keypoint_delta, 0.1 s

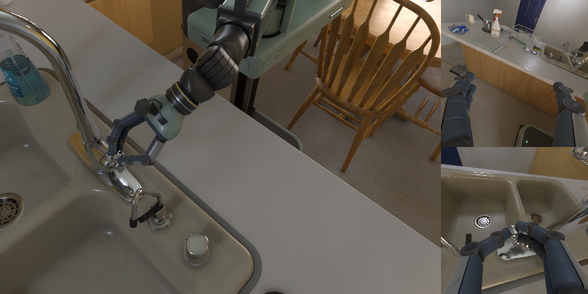R -156 506 342, -71 58 -38, -60 -23 76, 7, tips 0 -14 144, 12 10 144, -12 11 145. L 705 382 669, -42 40 -82, -91 -21 36, 126, tips 0 75 145, 12 -74 147, -12 -74 147. Camera 662, 6 81 59, 100 -7 0

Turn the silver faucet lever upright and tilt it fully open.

R502500500495500507504503496t500524487i500487494m500482491 L500500500
